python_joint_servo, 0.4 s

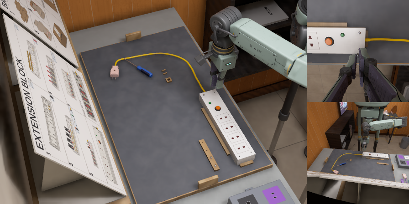R joints -74 108 73 139 66 88 -70, 525 1 97, 0 1 -100, 6 -100 -1, 4. Torso joints 606. Base. Camera 972 861 1124, -17 -63 -76, -96 28 -2
arm.servo_j([-1.288, 1.879, 1.271, 2.418, 1.153, 1.537, -1.227])
arm.gripper.move(0.004)
torso.move(0.606)
base.move(0.000, 0.000, 0.000)

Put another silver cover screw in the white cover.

arm.servo_j([-1.281, 1.866, 1.304, 2.433, 1.179, 1.516, -1.241])
arm.gripper.move(0.000)
